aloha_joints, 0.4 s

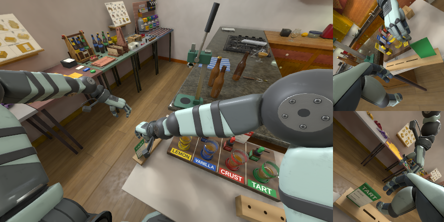R joints 139 -13 49 106 5 5 -27, 396 185 168, 5 10 -99, 45 89 12, 26, tips 13 20 104, 20 59 105, 5 58 105, -8 34 55. L joints 148 37 -8 93 -17 -50 -85, 488 330 187, -1 0 -100, -35 94 0, 37, tips 13 -15 104, 20 -64 105, 5 -64 105, -9 -34 55. Torso joints 745. Base. Camera 133 21 640, 68 15 -71, 22 -98 0
[2.589, 0.654, -0.144, 1.615, -0.288, -0.881, -1.486, 0.46, 0.013, -0.015, 0.104, 0.020, -0.064, 0.105, 0.005, -0.064, 0.105, -0.009, -0.034, 0.055, 2.428, -0.234, 0.848, 1.848, 0.081, 0.086, -0.467, 0.32, 0.013, 0.020, 0.104, 0.020, 0.059, 0.105, 0.005, 0.058, 0.105, -0.008, 0.034, 0.055, 0.745, 0.000, 0.000, 0.000]

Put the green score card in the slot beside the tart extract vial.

[2.591, 0.654, -0.145, 1.617, -0.288, -0.880, -1.487, 0.46, 0.013, -0.015, 0.104, 0.019, -0.064, 0.106, 0.005, -0.063, 0.105, -0.008, -0.034, 0.055, 2.328, -0.239, 0.923, 1.798, 0.138, 0.085, -0.581, 0.32, 0.013, 0.020, 0.104, 0.021, 0.059, 0.105, 0.005, 0.058, 0.105, -0.008, 0.034, 0.055, 0.745, 0.000, 0.000, 0.000]
